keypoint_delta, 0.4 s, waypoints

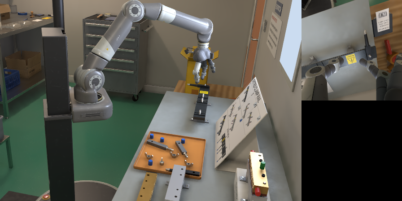R 307 575 1753, 3 100 3, 52 -4 85, 47, tips 0 -36 176, 30 124 157, 0 34 178, -30 123 158. Base. Camera 730, 2 38 92, 100 -5 0

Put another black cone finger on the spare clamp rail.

R489501445484500519518501474t500500500i500500500m500500500r500502499 B500500500
